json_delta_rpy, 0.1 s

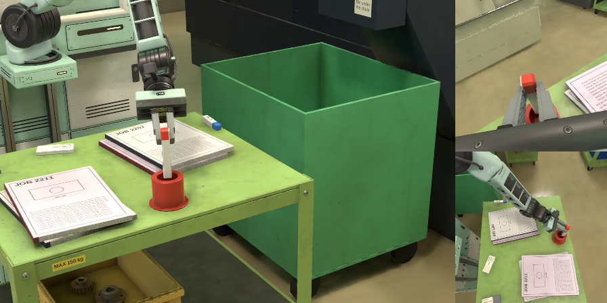R 837 -33 1039, 80 -32 -50, -37 -93 0, 17. Camera 2230 -689 1645, -80 46 -39, 51 86 -2

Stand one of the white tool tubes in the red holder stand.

{"arm": {"position": {"x": 0.5, "y": -0.1, "z": -12.4}, "grip": 0.00}}
